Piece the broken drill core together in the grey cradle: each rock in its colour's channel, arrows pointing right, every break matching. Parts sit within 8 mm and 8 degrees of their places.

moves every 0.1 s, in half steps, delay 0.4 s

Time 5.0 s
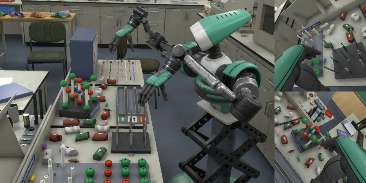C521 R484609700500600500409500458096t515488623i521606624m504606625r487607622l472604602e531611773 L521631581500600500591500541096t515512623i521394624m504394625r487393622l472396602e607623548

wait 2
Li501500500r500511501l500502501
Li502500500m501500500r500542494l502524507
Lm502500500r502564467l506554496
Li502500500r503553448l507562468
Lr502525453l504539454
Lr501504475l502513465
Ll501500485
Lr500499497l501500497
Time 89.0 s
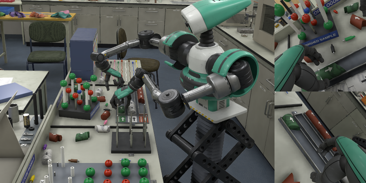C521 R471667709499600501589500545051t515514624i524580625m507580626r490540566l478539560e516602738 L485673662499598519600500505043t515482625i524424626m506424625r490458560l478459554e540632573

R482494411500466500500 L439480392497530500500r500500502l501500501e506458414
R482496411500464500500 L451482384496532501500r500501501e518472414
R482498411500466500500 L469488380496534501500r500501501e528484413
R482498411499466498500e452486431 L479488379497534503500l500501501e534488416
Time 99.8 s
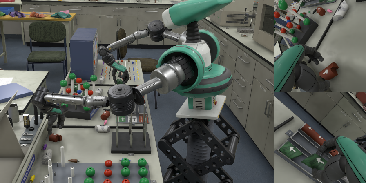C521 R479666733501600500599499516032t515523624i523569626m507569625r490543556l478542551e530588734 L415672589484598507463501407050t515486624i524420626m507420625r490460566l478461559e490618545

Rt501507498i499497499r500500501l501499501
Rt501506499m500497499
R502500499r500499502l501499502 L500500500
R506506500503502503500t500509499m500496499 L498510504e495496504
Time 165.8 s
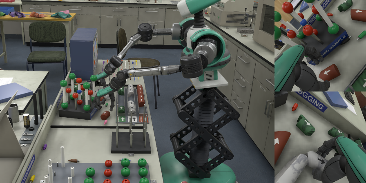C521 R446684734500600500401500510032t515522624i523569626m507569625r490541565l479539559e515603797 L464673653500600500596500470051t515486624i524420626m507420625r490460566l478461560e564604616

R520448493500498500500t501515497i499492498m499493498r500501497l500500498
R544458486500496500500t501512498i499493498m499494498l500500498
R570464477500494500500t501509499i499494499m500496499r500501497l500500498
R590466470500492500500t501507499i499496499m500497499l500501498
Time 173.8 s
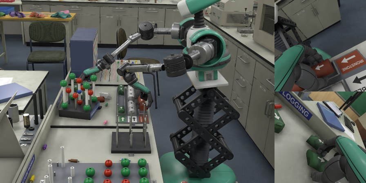C521 R425682755479598494406478474046t515516624i524577626m506577626r490540566l479539559e517604812 L513677668499598481400498494030t515475624i524430625m506430625r490457556l478458551e547607627

Rt500504500 Lt500501500i500498500m500497501
Rt501508499i499494499m500496499r500500499 Lt500501500i500497500m500495501
Rt501518496i499487498m500492497r500500497l500500497 L502502499t501503500i500496500m500493501
Rt502525492i499484496m499488495 Lt501503500i500497500m500492501
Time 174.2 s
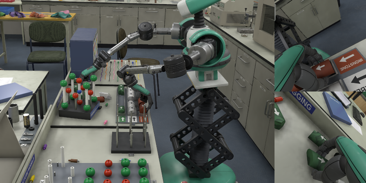C521 R425683756497600500403497475036t515521624i524571626m506572626r490540566l479539559e516603807 L513679667499598481400498494032t515477624i524429625m506431625r490457556l478458551e547608627

Rt502521494i499488497m499490496r500500497 Li500499500m500491502
Rt502518495m499491497r500500497l501501498 Lm500491502
R502488499t502515497i499491498m500492498l501501498 L503492500m501490502
R502474499t502513497m500493498r500500497l501501498 L503480503
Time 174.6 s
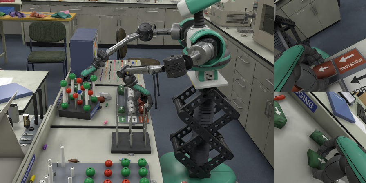C521 R426684756500600500403500474031t515523624i524569625m507570625r490540564l479539558e515604805 L512679667499598481400498494037t515480624i524425625m506430624r490457556l478458551e547608627

R500458500t501512498i499492499m500494499r500500497l500500498 L501464507m500498501r500501502l500501501
R500448500t501511498i499493499m500496499l500500498 L499452508t499501500m500503500r500500504l501502504
R514452486500502500500t501509498i499494499r500501497l500500498 L489450496503500500500m500505499r500501504l500501503
R534462466500506500500t501507499i499495499m500497499l500501498 L474456475504500499500r500502506l501502505
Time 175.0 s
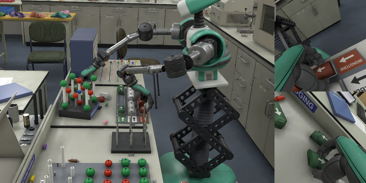C521 R426683755500600500403500474031t515523624i524568625m506569625r490540561l479540555e515604805 L513678667499598481400498494043t516481624i524425625m506421626r490457556l478458551e547608627

R553474442502508499500t501506499i499496499m500498499r499501499 L452466449509500498500r500502505l500500503e494470502
R564482421500510497500t501505499i500497499r499501501l500500501 L432474432513500500500r500501504l500500503e490470506
R571490411t501504499m500499499r500501502 L420482421514500501500l500500502e485482513
R574496408500504500500t500505499r500500503l500499502 L421492420513500500500r500500502e476498521
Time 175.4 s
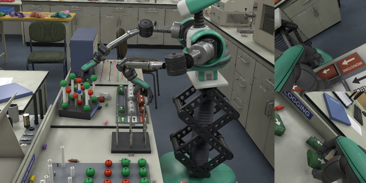C521 R428673753499600500403499475032t515522624i524568626m506569625r490541558l479540553e516598807 L511669667499598482400498494042t515481624i524425625m507423625r490458560l478459554e548605626

R573496407t501509498i499495499m500498499e497502466 L425498422511500501500e468502527
R573500407500502500500t501514498i499493499m500495499r500500499e496514464 L431502428511500501500l500500501
R568494408t501516497i499492499m500494499l500501498 L442504441510502502500
R571496408i499491498r500501497 L458506457
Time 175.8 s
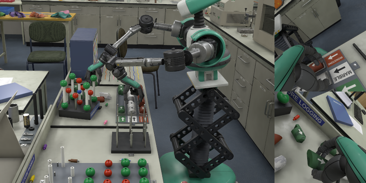C521 R440670738500600500402500480033t515521624i524568626m506569625r490542559l478541553e516591804 L497664654500600491400500494042t515482624i524425625m507424625r490459564l478460558e546601627

R571492408t501512498i499492498m499495499 L476506475501500502500l501501501
R573492407t501508498i499494498m499496499r500501498l500501499
R573494407t501506499i499495499m500497499
R571498408499502498500t501505499i499496499m500498499r500500501l501500500e507536437
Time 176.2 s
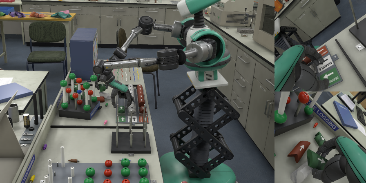C521 R455670718499600500402500482031t515523624i524569626m507570625r490542558l478541553e515591796 L484665641500600500400500494042t515482624i524425625m507424625r490460566l478460559e539602634

R570500412499508498500t501505499l501499502e509558443
R564502421500512500500r500499503e513570441
R553502436500516500500t501507499e519560442
R544504452500518500500t501510499i500495499e520546449
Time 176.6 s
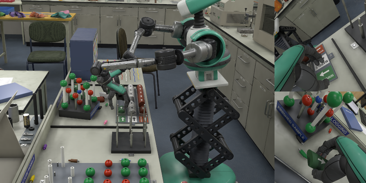C521 R469669699500600500402500482032t515522624i524568626m506569626r490542556l478542551e516591782 L481666639500600500400500493042t515482624i524425625m507424625r490460566l479461560e536603637

R526502472500512500500t501512498i500494499m500497499r500501499l500500499e514526467
Rt501511498r500501498
Rt501508499l500501498
Rt501506499i499495499m500498500
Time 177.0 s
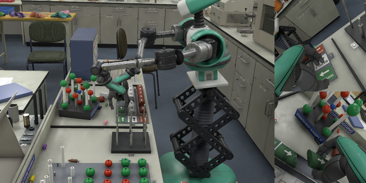C521 R480670685500600500401500489033t515521624i523568626m506569625r490542559l479541553e518603770 L481666639500600500400500493042t515482624i524425625m507424625r490460566l479461560e537603637

Rt501504499i499496499m500499500l500500501
R498506501496504501500t501504499i499497499r500499502l501499502
R494518502490508501500t501503499r500499503l501499503e499524511
R495524504490508501500t501505499m500498499r500499504l501499503e499532511
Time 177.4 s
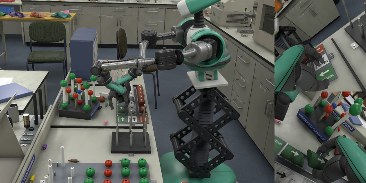C521 R483670681500600500400500495032t515522625i524568626m506569625r490542558l478541552e520607766 L481666639500600500400500493042t515482624i524425625m507424625r490460566l479461560e537603636

R497522503t501509499i500495499m500497499r500500501l500500501e502530509
R500520500t501513498i500494499m500496499r499501498l500500499e504524502
R502520499t501515497i499493498m500495498l500500498e506524500
R502520496t501512498m499495499r500501497l500501498e507524496
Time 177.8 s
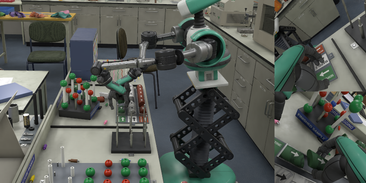C521 R482673682500600496400500498033t515521624i524568626m507570626r490541560l479541554e520609767 L481666639500600500400500493042t515482624i524425625m507424625r490460566l479461560e537603636

R500518494t501509499i499494499m499496499e508522494
R500514494t500504500i500498500m500499500r500500499l501500500e508520494
R503510495t500500499i501501500m501501500r500500501l500499501e506518495
R502504496t500499500i500501500m501502500e505512496
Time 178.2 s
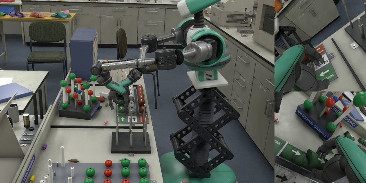C521 R482677682500600495400499499032t515523624i524569626m507570625r490542559l478540554e521614768 L481666639500600500400500493042t515482624i524425625m507424625r490460566l479461560e537603636

Rt500499500i500502500m500502500r500500501
Rt500498500i500503500m500503500 L500498500
Rt500496500i500505500m500506501r500500501
Rt500498500i500505500m500506501r500500502l501499502
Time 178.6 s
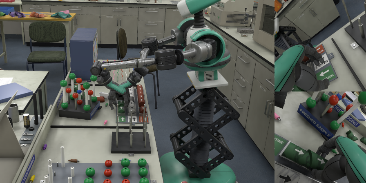C521 R482680680499600495400499499033t515521625i524569626m506570625r490542558l479541553e522618766 L481666639500600500400500493042t515482624i524425625m507424625r490460566l479461560e537603636

Rm500504500r500500503l501498503
Rm500501500r499500503 Lt500502500i500498500m500498500
R500488500m500499500r500500502l501499502 L498498501500486500500t500503500i500497500m500497500
R500476503r500500502l500500502 L497498503500468500500
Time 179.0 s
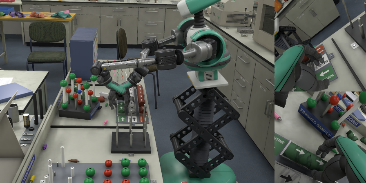C521 R482680680499600495400499499039t515519625i524573626m507573625r490542559l478540554e522619766 L481665639500600500400500493042t515482624i524425625m507424625r490460566l479461560e537603637

R500460503r500500502 L499496511500448500500
R501452504i500499500 L501494523500434500500e512500487
R500452521500504500500r500499501l500501501 L503490537500426500500
R499462548502512499500r500499501 L506488550501426502500
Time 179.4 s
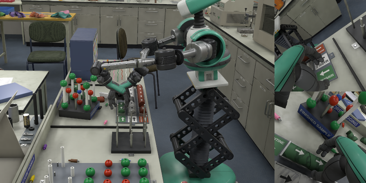C521 R482679680499600495400499499043t515518625i524576626m507576626r490542562l479538557e522619766 L481665639500600500401500487046t515484624i524423625m507422625r490460566l479461560e536603637

R495472580503520500500l500501501 L512490563501426502500
R495476602504526499500r500499501 L514488569501424502500
R494482616504530499500e482500581 L520490573503424500500e564494448
R493486619506532498500r500499501 L523492573503424500500e566490451
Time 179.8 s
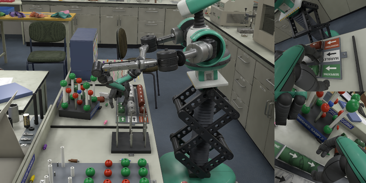C521 R482670683499600495400499501042t515518625i524575626m507575626r490542564l478539559e520615769 L481664645500600499417500444048t515484624i524422625m507422625r490460566l479461560e538603634

R492492620506532498500 L523494573503424500500
R492494620506532498500e495478580 L523496570501424502500
R492498620506532498500e498474581 L522498566501424502500
R492498620506530498500e503480581 L521500561501424502500
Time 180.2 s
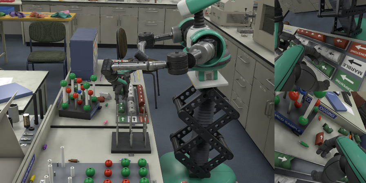C521 R481666701499600497401499517042t515518625i524575626m507575626r490541565l478539559e516613783 L484662657500600499451499413048t515484624i524422625m507421625r490460566l479461560e549603624

R493500621505530496500e508476580 L518504555501428502500
R492500620505532496500e514472578 L513504549501432502500
R492500614505530496500 L508504540501440502500
R493500606505528496500 L502502533501448502500
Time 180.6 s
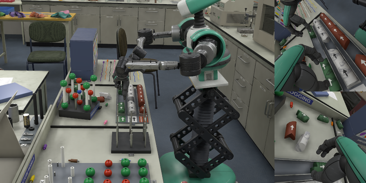C521 R480664728499600501409499541042t515518625i524575626m507575626r490540566l478539559e515610800 L489662672500600499509499400048t515484624i524422625m507421625r490460566l479461560e562602617

R496500588503524497500 L498504525502458499500
R496500566503518497500 L493500519502470499500
R498500538503510500500 L492500512500482500500
hold
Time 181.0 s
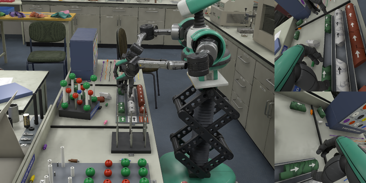C521 R479664749502600502418500557042t515518625i524575626m507575626r490540566l478539559e518606816 L491662680500600499548500413048t515484624i524422625m507421625r490460566l479461560e571601613

hold
hold
hold
hold
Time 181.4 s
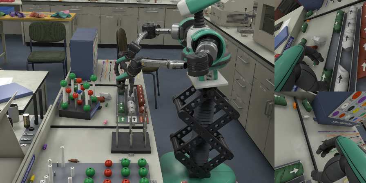C521 R479664764503600504426500567042t515518625i524575626m507575626r490540566l478539559e522606825 L490663685500600500567500426048t515484624i524422625m507421625r490460566l479461560e570601614

B501497506
B505491517
R498500501 B509483533
L498500504500500500500 B513476547
B516470559
